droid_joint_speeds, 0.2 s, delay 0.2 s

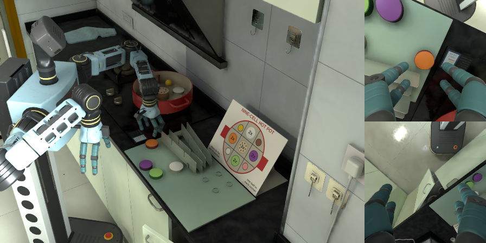R joints 144 74 -106 121 -58 112 142, 329 -292 338, 0 0 -100, 0 100 0, 112, tips 19 -66 131, 19 66 131, -19 66 131, -19 -66 131. L joints 84 61 -90 127 84 -89 38, 378 198 100, 0 2 -100, -88 47 1, 57, tips 19 37 131, 19 -37 131, -19 -37 131, -19 36 131. Torso joints 685. Base. Camera 784 -1273 1213, -14 80 -58, 98 18 0

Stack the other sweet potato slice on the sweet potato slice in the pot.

[-0.01, 0.01, -0.01, 0.01, -0.01, -0.01, 0.00, 0.00, 0.000, 0.000, 0.000, 0.000, 0.000, 0.000, 0.000, 0.000, 0.000, 0.000, 0.000, 0.000, 0.03, -0.02, -0.15, -0.03, -0.05, 0.13, -0.05, 0.48, 0.000, 0.000, 0.000, 0.000, 0.000, 0.000, 0.000, 0.000, 0.000, 0.000, 0.000, 0.000, 0.004, 0.000, 0.000, 0.00]
